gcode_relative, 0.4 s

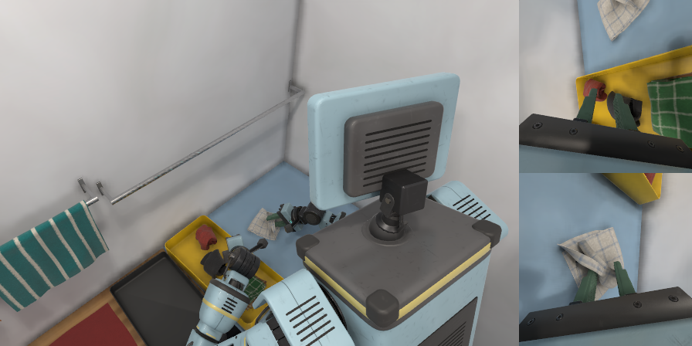R 527 -27 41, 61 45 -65, 53 38 76, 30. L 451 194 127, 71 -16 -68, -67 14 -73, 30. Base. Camera -122 456 1099, 60 -39 -70, -52 -85 2

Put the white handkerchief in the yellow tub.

T1 G91 G1 X3.6 Y1.8 Z5.2
